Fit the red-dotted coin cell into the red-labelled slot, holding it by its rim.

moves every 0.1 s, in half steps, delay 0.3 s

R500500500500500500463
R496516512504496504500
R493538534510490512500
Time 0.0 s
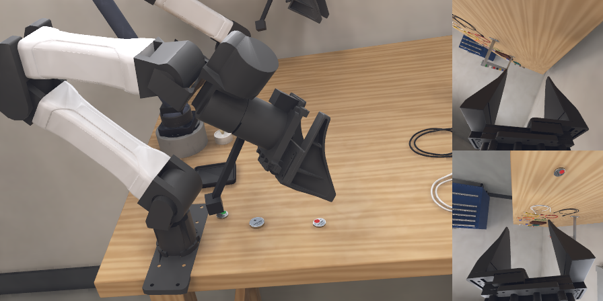C531 R514613408578562505478521595075 L538611567576552461534520592075

R487562552516486520500
R483572560519482522500
R483574550519484522500
R489570536516486518500
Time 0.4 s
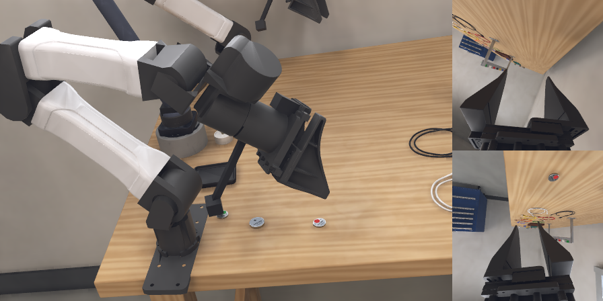C531 R513617411575565510474516595038 L538611567576552461534520592075

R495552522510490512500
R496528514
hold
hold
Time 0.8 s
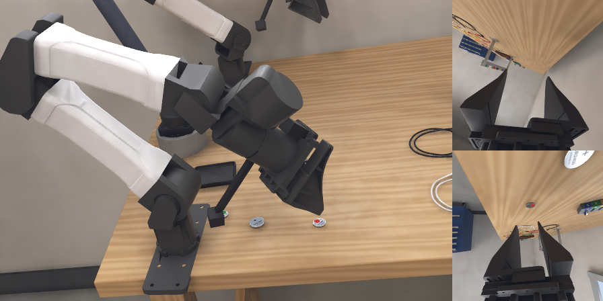C531 R510630419565572524464502593038 L538611567576552461534520592075

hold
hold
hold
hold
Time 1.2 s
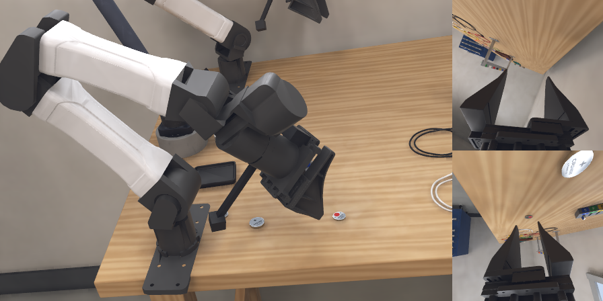C531 R510631420563573525463501593038 L538611567576552461534520592075

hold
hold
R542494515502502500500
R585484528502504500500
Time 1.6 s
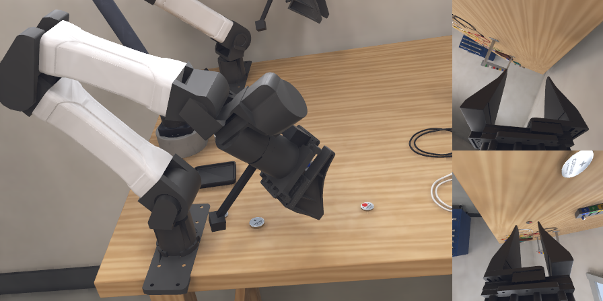C531 R510631420563573525463501593038 L538611567576552461534520592075

R611488531500508496500
R609500527500510494500
R572506520
hold
hold
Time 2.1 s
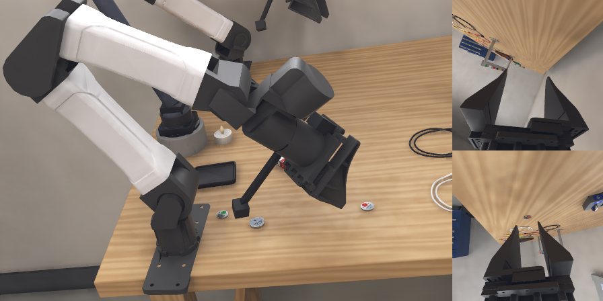C531 R522631424564573524465500594038 L538611567576552461534520592075

R508496502
R508498502
R508510504502500498500
R506524508504500498500
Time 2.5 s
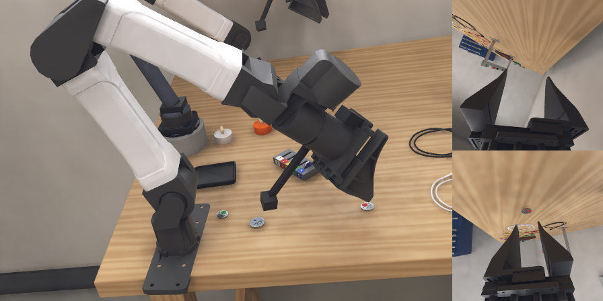C531 R530632427565573522468500595038 L538611567576552461534520592075

R504534508
R500538508504500502500
R500532506
R498524504504500500500
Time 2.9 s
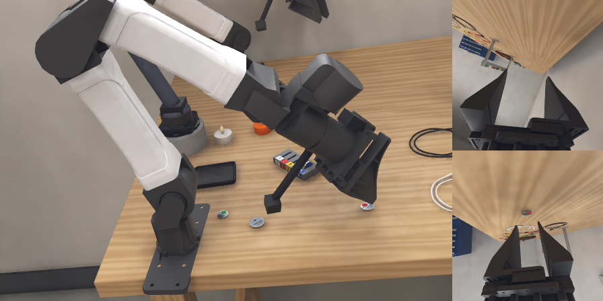C531 R531634427566572523468499595038 L538611567576552461534520592075

R498514502
hold
hold
hold
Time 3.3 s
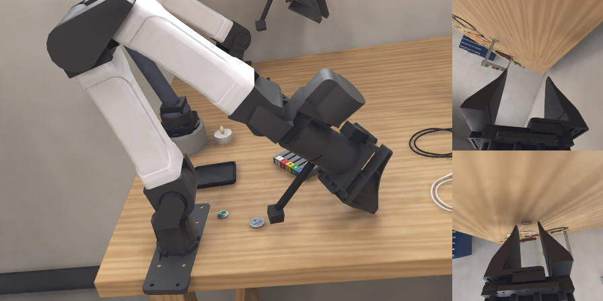C531 R531639427566571524468498595038 L538611567576552461534520592075

R502496500500500500500
R504488498500498498500
R502490494
R498496496
R500502498500500498500
R498506500500500500500
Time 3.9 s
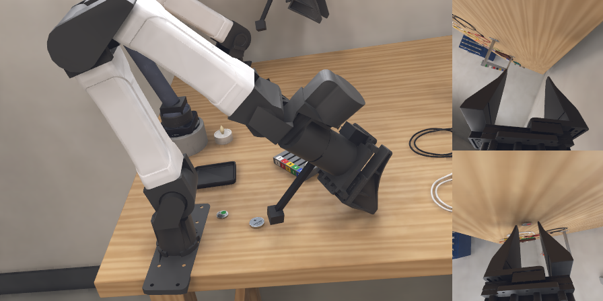C531 R531639427566571524467498595038 L538611567576552461534520592075

hold
hold
R496508500500500502479
hold
R496506498
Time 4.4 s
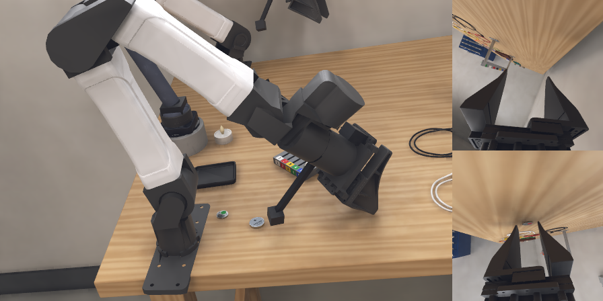C531 R531639427566571524468498595038 L538611567576552461534520592075

R496506498500500500497
hold
hold
hold
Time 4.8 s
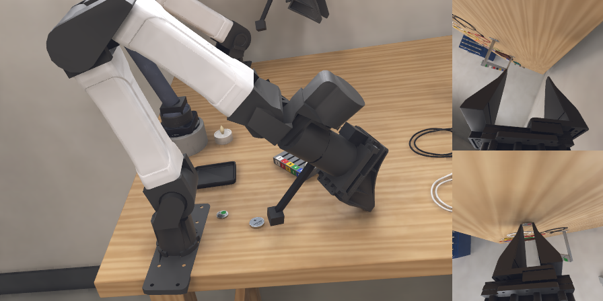C531 R531639427566571524468498595019 L538611567576552461534520592075

R494500502502504508500
R494492502504508514500
R494480502507514522500
R496472506509518526500
R494466512509522530500
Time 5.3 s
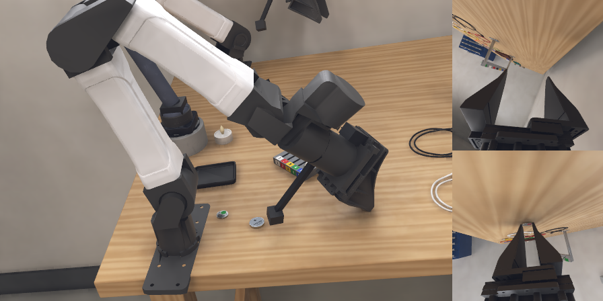C531 R531639427565572524469496595019 L538611567576552461534520592075

R488468520511524532500
R483470526511524532500
R479474531511524534500
R477476535509526534500
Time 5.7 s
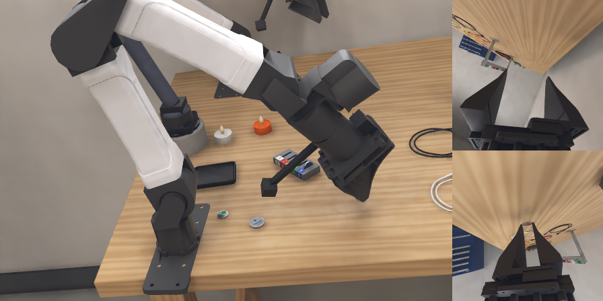C531 R529634429554581521483487598019 L538611567576552461534520592075

R479478537509524534500
R475480541511524534500
R475482543511524534500
R473484545511524534500
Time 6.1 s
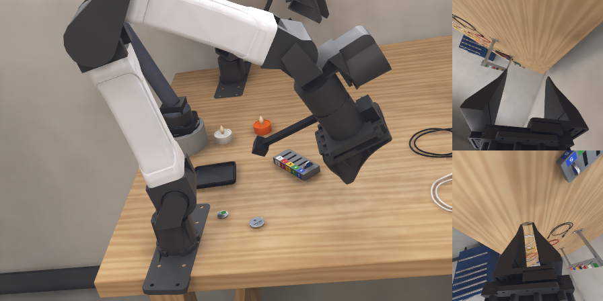C531 R525629435539590519503478597019 L538611567576552461534520592075

R473486547511524534500
R471488549511524534500
R471490549511524534500
R473494549511524534500
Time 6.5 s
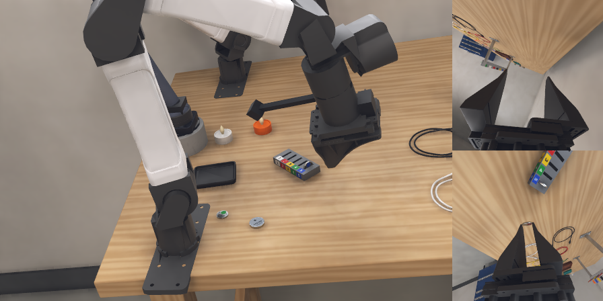C531 R520626443521595521524474593019 L538611567576552461534520592075

R473496549513524534500
R475498549513524534500
R477502547513524534500
R479504543513524534500
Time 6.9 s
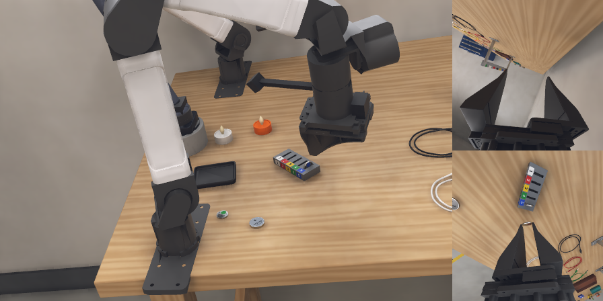C531 R514624451503597526545476586019 L538611567576552461534520592075

R479506539513524534500
R483506534511524532500
R483508530511524532500
R483510522511520532500
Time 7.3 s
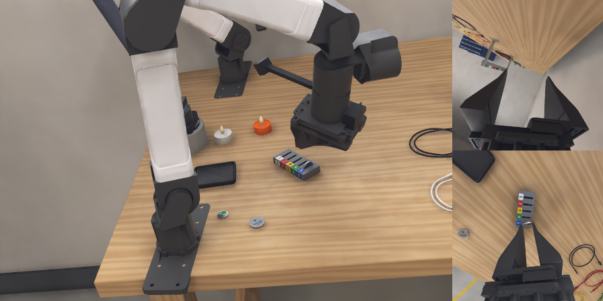C531 R509625459487593534563481575019 L538611567576552461534520592075

R484512516511518530500
R486512512509516526500
R490512506507514522500
R494510502504512518500
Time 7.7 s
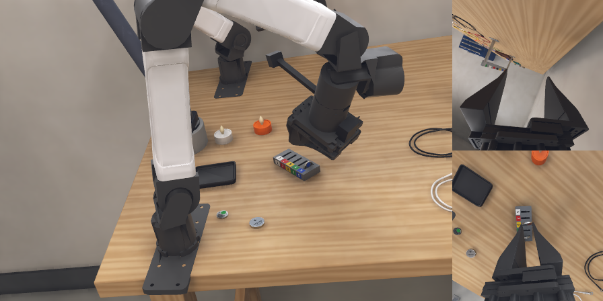C531 R507626464476587543576489564019 L538611567576552461534520592075

R496508502502508514500
R496504500502506508500
R496504500502504506500
hold
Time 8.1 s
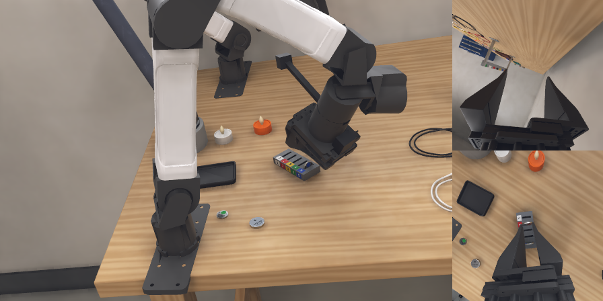C531 R506628465470583548582496558019 L538611567576552461534520592075

hold
R498510500502504504500
R496520500502506506500
R494524500502506508500
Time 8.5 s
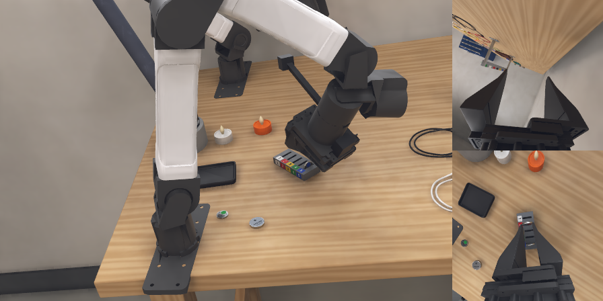C531 R506628465469582549582497557019 L538611567576552461534520592075

R496522502502506508500
R498518502
R498514500502504504500
hold
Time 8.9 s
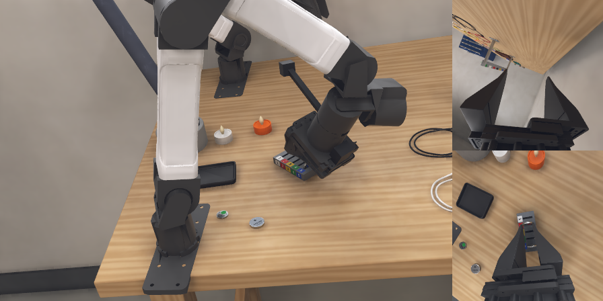C531 R505631465468581550583499555019 L538611567576552461534520592075

hold
hold
R500506502
R500508502
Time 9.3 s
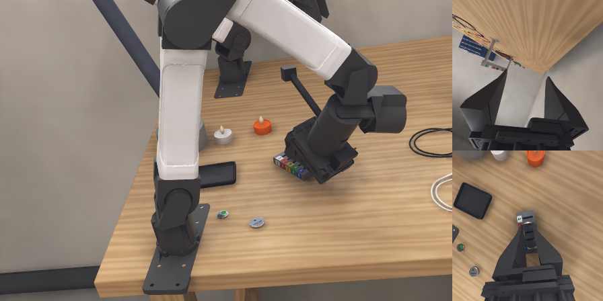C531 R505633465468580550584500554019 L538611567576552461534520592075

R500508502
R500508502
R500508502
R500508502
R500508502
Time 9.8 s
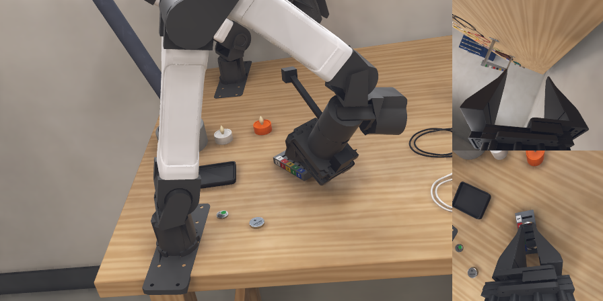C531 R505634465468580550584500554019 L538611567576552461534520592075

R498510502
hold
hold
R498506502502502502506
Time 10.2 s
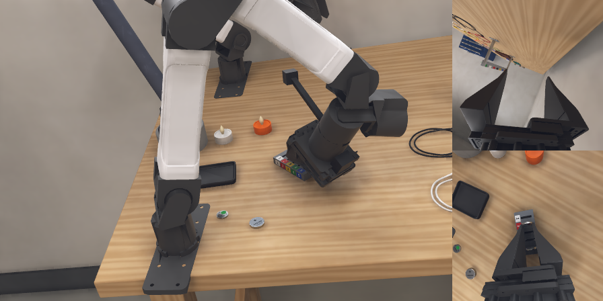C531 R505635466468580550584500554019 L538611567576552461534520592075

R498504502
R498504502500500502500
hold
hold
R500500498
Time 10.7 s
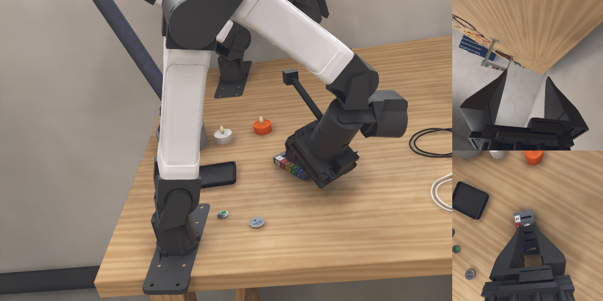C531 R505635466468580551584499554025 L538611567576552461534520592075

R500480498496502498500
R500454496492500496500
R508434492488500490500
R514426490486500488525
R512434486488500488500
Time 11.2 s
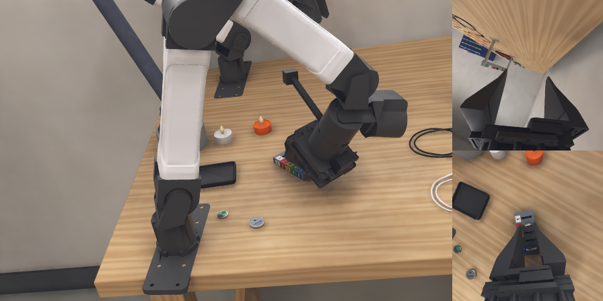C531 R505634466468580550584500554025 L538611567576552461534520592075

R510450484490498492500
R506470488
R504484494496500496500
hold
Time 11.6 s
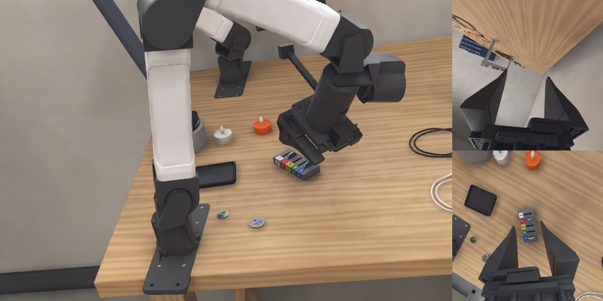C531 R507622464473586544585500553050 L538611567576552461534520592075

hold
hold
hold
hold
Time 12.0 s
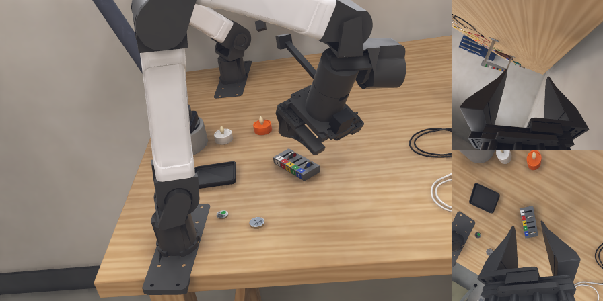C531 R507619462473587541584500554050 L538611567576552461534520592075

hold
hold
hold
hold
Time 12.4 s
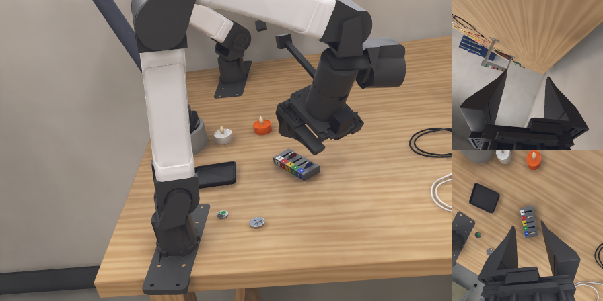C531 R507619462473587542584500554050 L538611567576552461534520592075

hold
hold
hold
hold
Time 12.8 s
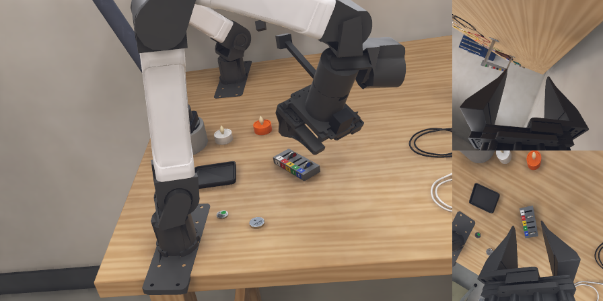C531 R507619462473587542584500554050 L538611567576552461534520592075

done
